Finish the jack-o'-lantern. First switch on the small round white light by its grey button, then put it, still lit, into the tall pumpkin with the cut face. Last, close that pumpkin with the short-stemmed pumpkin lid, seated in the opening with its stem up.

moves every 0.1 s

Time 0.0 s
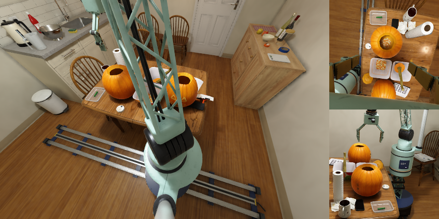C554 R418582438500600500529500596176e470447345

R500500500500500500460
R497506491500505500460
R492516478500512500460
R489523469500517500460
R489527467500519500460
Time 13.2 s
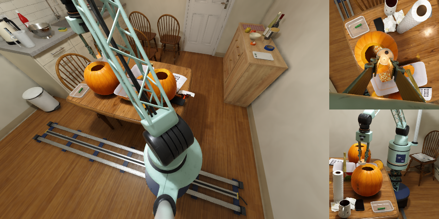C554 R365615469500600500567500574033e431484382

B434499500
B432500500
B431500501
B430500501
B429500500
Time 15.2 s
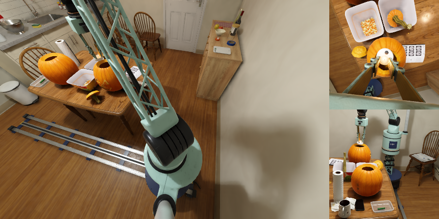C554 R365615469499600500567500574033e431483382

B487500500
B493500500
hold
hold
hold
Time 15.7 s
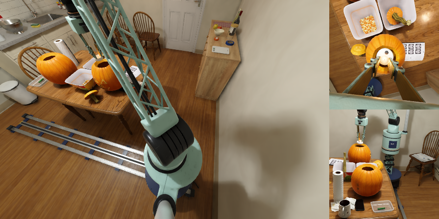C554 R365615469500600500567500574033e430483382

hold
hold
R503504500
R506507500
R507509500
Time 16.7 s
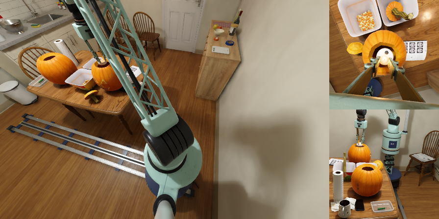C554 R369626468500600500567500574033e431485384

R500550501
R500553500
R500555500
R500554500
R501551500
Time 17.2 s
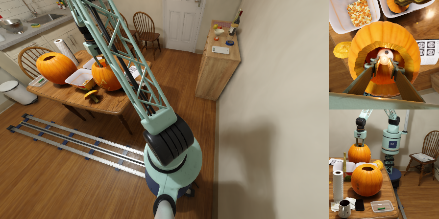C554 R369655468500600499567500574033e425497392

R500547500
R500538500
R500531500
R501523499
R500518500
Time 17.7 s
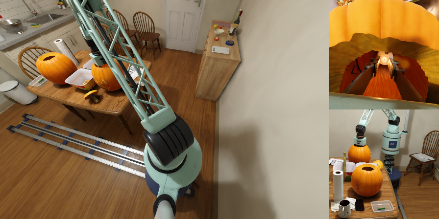C554 R370673468500600500567500574033e421507398

R500509500
R500503500
hold
hold
R500501500500500500510
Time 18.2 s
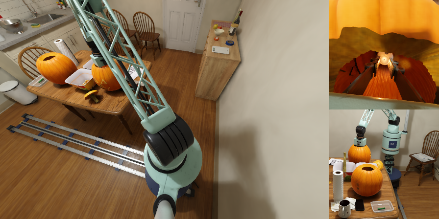C554 R370674468500600500567500574033e420508399

R500500500500500500508
hold
hold
R500498500
R500485500
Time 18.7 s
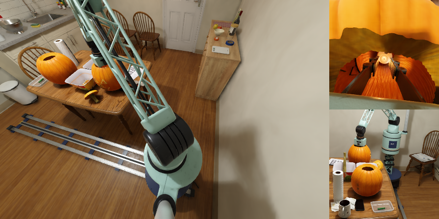C554 R370674468500600500567500574041e420508399

R500468500
R500453500
R499447501
R500445500
R500444500
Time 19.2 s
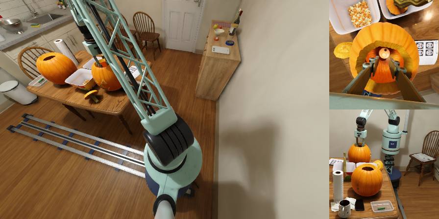C554 R369650468499600501567500574041e426495391

R500443500
R500444500
R500446500
R500452500
R499470500
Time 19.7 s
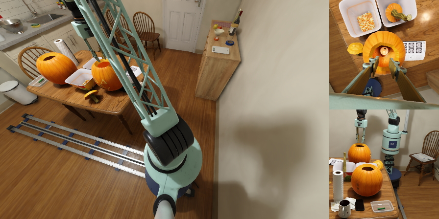C554 R369619468499600501567500574041e432483383

R500490500
hold
hold
R494495483503500503529
R489492466507500507500
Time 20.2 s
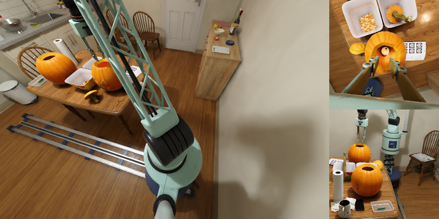C554 R369619466498600501567500574041e433481379

R487489451510501510500
R486495449511501511500
R486504447510500512500
R487510448510500512500
R490519451509501512500
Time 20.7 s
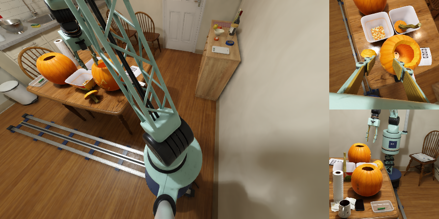C554 R360619437477594524568498573070e440461355

R491523455508501511500
R495518472505500507500
R498510487502499503500
R499506495500500501500
R498505496500500501500
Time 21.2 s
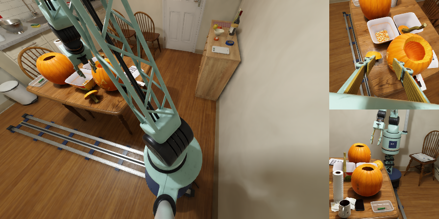C554 R358626426468589532569499573070e439458348

R498505496
R500505496500500501500
R499505495501500501500
R499505495501500501500
R497505494501500502500
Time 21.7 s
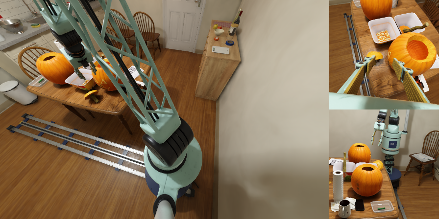C554 R358628424466588533569499573070e438459348

R497505493
R497504493501500502500
R499504495
R501505497502500501500
R501506497
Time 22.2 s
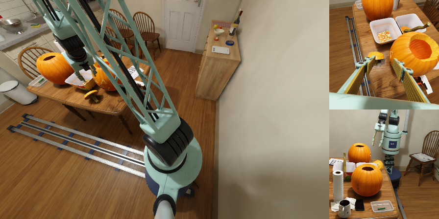C554 R357631422463586534568500573070e437460348

R500505496502501500500
R499504495502501501500
R498507494503500501500
R497520487505500504500
R495533480507501508500
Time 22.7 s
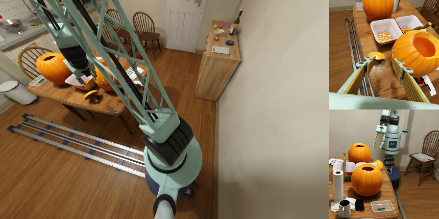C554 R356638417460582540569499572070e432462348

R495541477509501510500
R496541480509500510500
R496540483508500510500
R496538488507500509500
R495536490507500508500
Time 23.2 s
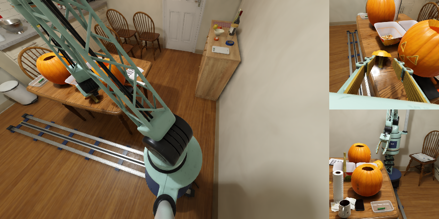C554 R354659408447567552570500572070e409481357

R495535493507500508500
R495534495507500507500
R494533498507500507500
R493533499507501508500
R492534503508501508500
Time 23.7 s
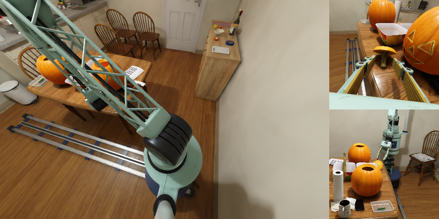C554 R351676406440553560571500571070e386511367

R491533507508500508500
R493523506505500506500
R497510503
R499500500501500501500
hold
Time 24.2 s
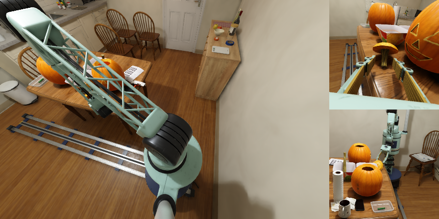C554 R349684408437545563571500571070e377531372

R499501501500500500492
R493505508
R485512517
R482515521
R483513519
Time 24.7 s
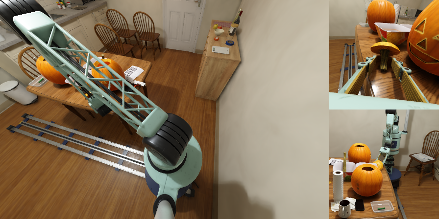C554 R342689415437545563571500571062e377534374

R486510515
R488509512
R493505508
R497502503
hold
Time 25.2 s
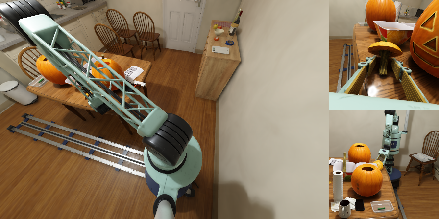C554 R338692420437545563571500571062e377537376

R500500499500500500460
R500500500500500500460
R500500500500500500460
R500499500500500500460
R500499500500500500460
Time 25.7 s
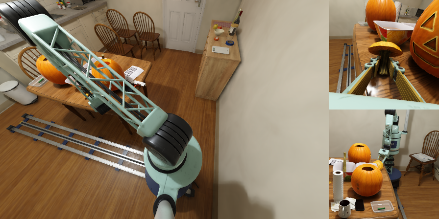C554 R338692419437545563571500571032e378537376

hold
hold
hold
R500485498498497496500
R499471497496493492500
R499462496495491489500
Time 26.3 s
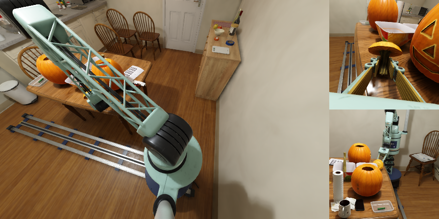C554 R338686419437550559568498574032e382526375

R499460498495490488500
R500458499496489488500
R501455500498488488500
R501455501499488488500
R502455503501487488500
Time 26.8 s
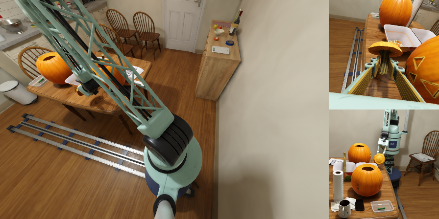C554 R338665418441568543550489586032e405492368

R503455505502487488500
R504457507503487487500
R504458508504488487500
R505459509506488487500
R505461510506489487500
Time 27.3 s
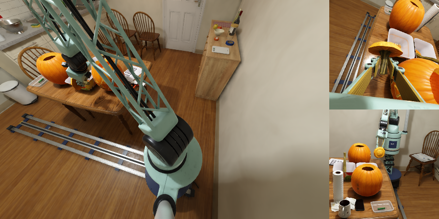C554 R340643422451580534523475594032e423471357

R506463511506489486500
R506465512507490486500
R507466513507490486500
R507464517507491486500
R508467518506492485500
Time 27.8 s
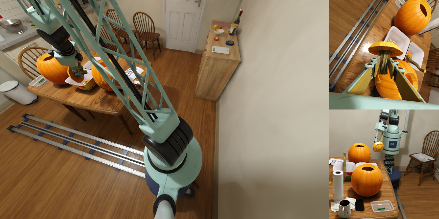C554 R344625428468588535495462592032e431462348

R508468519507493485500
R509470519508493484500
R509472519508494483500
R510474519507495483500
R510475520507496483500
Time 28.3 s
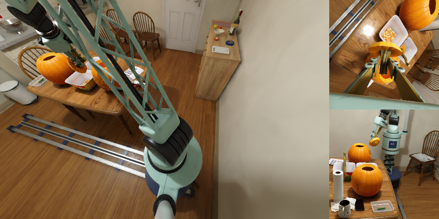C554 R350609437492591541471458586032e431461344

R510477521507496483500
R511480522507497482500
R512483523507498481500
R512484524506499481500
R512488524505500481500
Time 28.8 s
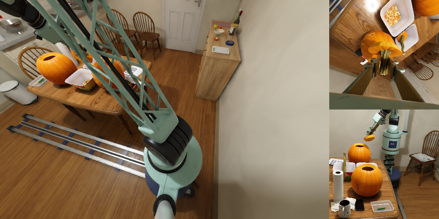C554 R357597450519585549453464580032e423466347

R513492525505501481500
R513498525505502480500
R513503525504502480500
R512511522504502480500
R511517519503503480500
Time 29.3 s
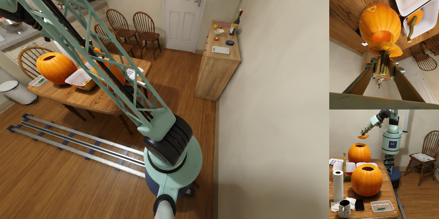C554 R365596462548571551445479581032e408482357

R507522514502503480500
R504526510501503480500
R503528506502502480500
R502528503501502480500
R501519501501501486500
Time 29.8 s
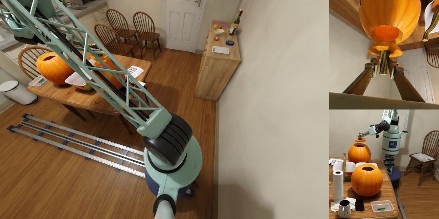C554 R368608468573549548446498584032e390508367

R499509500
hold
hold
R501511500
R500522500
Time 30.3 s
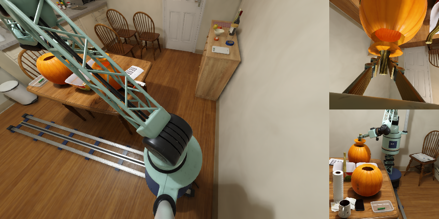C554 R367611468575545549446500584032e387512369

R500527501
R500523499500500499500
R500518499
R500514500
R500511500
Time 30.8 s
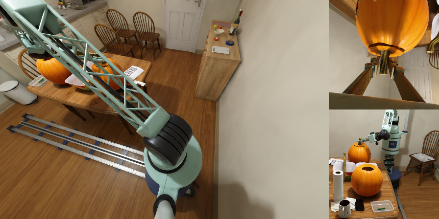C554 R367623468576544549446500584032e384519371

R501511500
R502508500
hold
hold
R503504500499500501534
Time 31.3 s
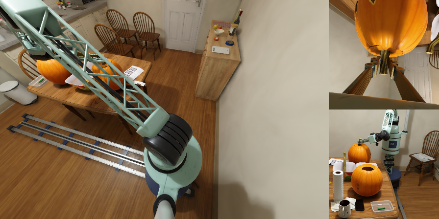C554 R367624468576543549446500584032e383520371

R503501501
R503500500
R501499499
R490491492
R478481484
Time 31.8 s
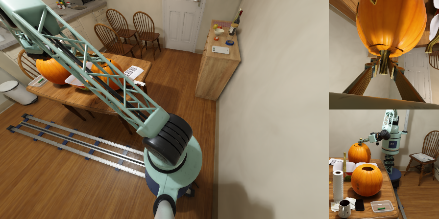C554 R364621466575544549446500584034e383519369

R470471478
R468466479500500500500
R474466484
R481472488
R490484493
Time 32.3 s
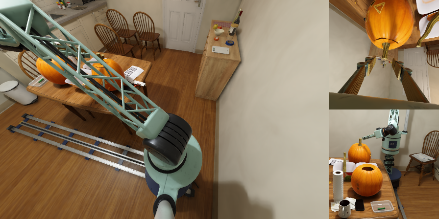C554 R351605457575545549446500584066e379517362

hold
hold
hold
hold
hold
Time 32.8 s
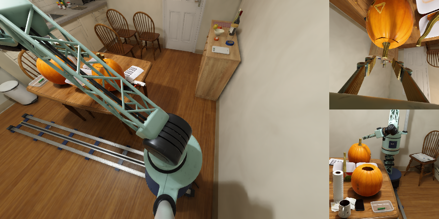C554 R351605457575544549446500584066e379517361

hold
hold
hold
hold
hold
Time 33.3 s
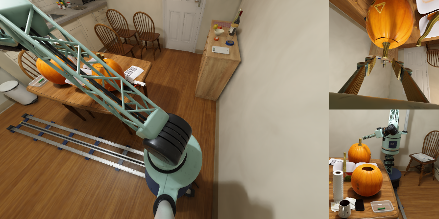C554 R351605457575544549446500584066e379517361

done
